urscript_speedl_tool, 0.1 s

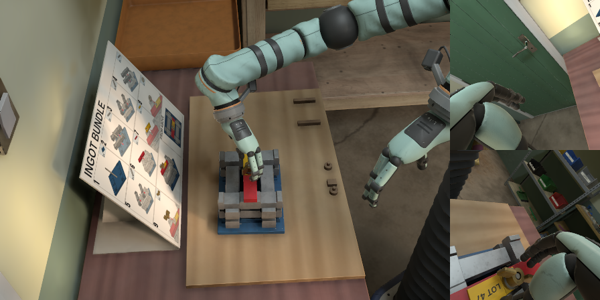R 5 827 712, 0 100 -1, 45 -1 -89, 52, tips 13 8 104, 18 71 105, 3 72 105. L 208 560 445, 0 100 0, 84 0 54, 81, tips 13 10 103, 18 -89 104, 3 -90 105. Base. Camera 962, -4 74 67, 100 5 0

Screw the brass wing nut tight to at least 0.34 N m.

speedl(in_tool([0.012, 0.000, -0.001, -0.03, 0.00, -0.32]), a=5) # right
rq_move(158) # right
set_thumb([0.000, 0.016, 0.001]) # right
set_index([0.000, -0.025, 0.000]) # right
set_middle([0.000, -0.027, 0.000]) # right
speedl(in_tool([0.000, 0.004, -0.002, 0.00, 0.00, 0.00]), a=5) # left
rq_move(0) # left
set_thumb([0.000, 0.000, 0.000]) # left
set_index([0.000, 0.000, 0.000]) # left
set_middle([0.000, 0.000, 0.000]) # left
set_base([0.000, 0.000, 0.00])
